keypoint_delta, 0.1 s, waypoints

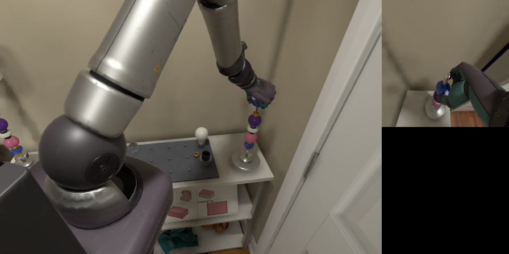R 240 440 675, 8 91 41, 98 0 -21, 23, tips 15 20 124, 15 72 126, 6 44 65, -10 43 57, -21 41 52. Base. Camera 765, 0 64 77, 100 0 0

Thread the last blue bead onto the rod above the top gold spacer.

R500526500515501497487500503t500511498i502489498m500501499r500500500l499500499 B499500500
